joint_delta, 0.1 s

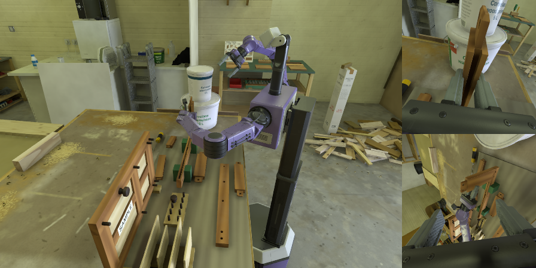R joints 153 56 80 122 107 72 94, 375 -58 468, 46 59 -66, -45 -49 -75, 94. L joints 114 81 62 123 140 33 -72, 491 156 231, 38 -86 -35, -92 -40 0, 24. Torso joints 786. Base. Camera -210 1252 866, 43 -75 -51, -87 -50 0

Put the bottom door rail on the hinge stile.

R500500500500500500500500 L500500500500501500499514 B500500500
